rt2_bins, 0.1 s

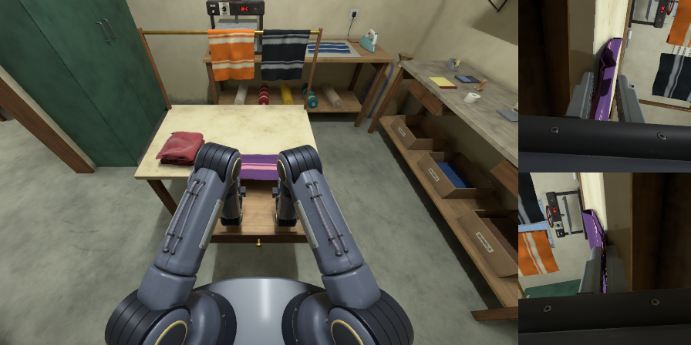R 607 -101 805, 99 0 -16, -16 0 -99, 3. L 605 100 815, 98 -1 -18, 18 1 98, 24. Base. Head 0 50. Camera 50 0 1508, 64 0 -77, 0 -100 0

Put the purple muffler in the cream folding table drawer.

0 128 128 128 128 128 128 255 127 128 126 128 128 128 226 128 128 128 128 128
